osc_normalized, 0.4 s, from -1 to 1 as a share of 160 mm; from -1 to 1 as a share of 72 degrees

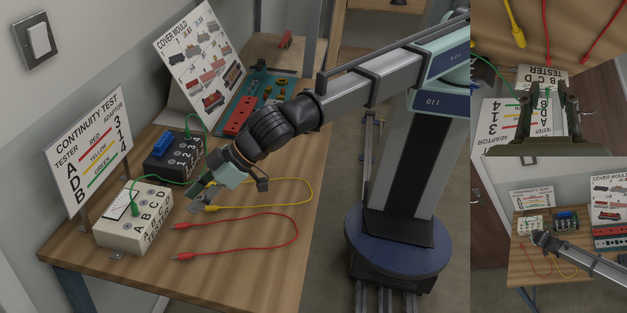R 723 -583 83, 33 -62 -71, 88 47 0, 34. Base. Camera 1261 -314 661, -75 -24 -61, -30 95 -1

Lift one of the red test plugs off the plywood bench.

[0.015, -0.016, -0.065, 0.001, -0.002, 0.000, 0.30, 0.000, 0.000, 0.000]
